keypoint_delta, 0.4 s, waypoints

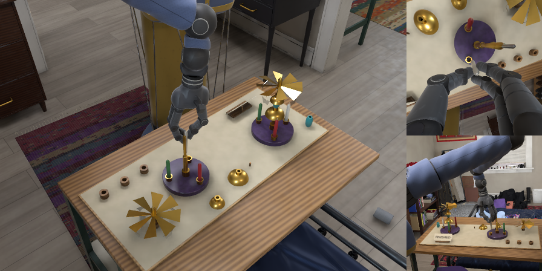R -52 855 904, -12 99 -11, -93 -15 -33, 0, tips 0 -12 176, 15 13 178, -15 4 175. Base. Camera 1800, 0 69 72, 100 0 0

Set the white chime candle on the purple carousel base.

R504522501501500500501500500t500507497i500490496m500499500 B500500500
